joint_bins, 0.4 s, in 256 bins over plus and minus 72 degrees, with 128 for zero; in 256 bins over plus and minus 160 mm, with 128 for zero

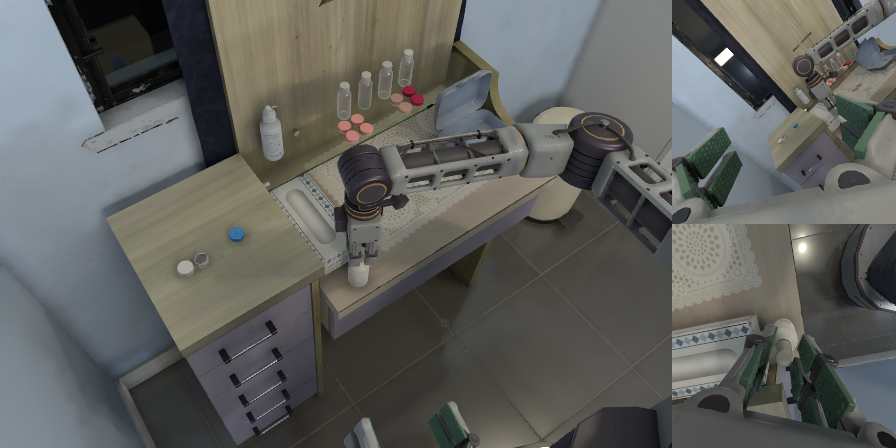R joints 65 63 -62 93 79 -96 10, 583 -409 120, -2 0 -100, -29 96 0, 28. L joints 18 7 -18 137 48 -68 144, 484 -36 374, 51 -86 -9, -80 -43 -42, 112. Torso joints 250. Camera 528 164 1089, 10 -54 -84, -98 -19 1

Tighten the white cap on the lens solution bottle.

128 128 128 128 128 128 127 23 128 128 128 128 128 128 128 255 128
